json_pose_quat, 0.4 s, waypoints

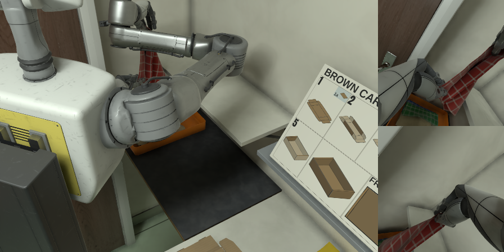R 647 41 544, 47 -12 -87, 87 23 44, 0, tips 17 40 135, 26 54 136, 6 52 136, -11 51 131. L 570 50 372, 92 -27 -29, -29 -96 -3, 0, tips 17 -42 135, 25 -53 135, 7 -53 137, -11 -52 132. Base. Camera -462 -523 1108, 72 27 -64, 34 -94 -1
{"right": {"position": [0.647, 0.041, 0.544], "rotation": [0.227, 0.610, 0.752, 0.105], "gripper": 0.000, "thumb": [0.017, 0.040, 0.135], "index": [0.026, 0.054, 0.136], "middle": [0.006, 0.052, 0.136], "ring": [-0.011, 0.051, 0.131]}, "left": {"position": [0.570, 0.050, 0.372], "rotation": [0.073, 0.794, -0.127, 0.590], "gripper": 0.000, "thumb": [0.017, -0.042, 0.135], "index": [0.025, -0.053, 0.135], "middle": [0.007, -0.053, 0.137], "ring": [-0.011, -0.052, 0.132]}, "base": [0.000, 0.000, 0.000]}

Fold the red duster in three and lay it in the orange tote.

{"right": {"position": [0.649, 0.044, 0.543], "rotation": [0.224, 0.588, 0.770, 0.103], "thumb": [0.019, 0.059, 0.129], "index": [0.023, 0.043, 0.131], "middle": [0.006, 0.046, 0.133]}, "left": {"position": [0.555, 0.058, 0.378], "rotation": [0.070, 0.801, -0.155, 0.574], "thumb": [0.019, -0.058, 0.129], "index": [0.023, -0.045, 0.132], "middle": [0.006, -0.047, 0.133], "ring": [-0.011, -0.051, 0.132]}}
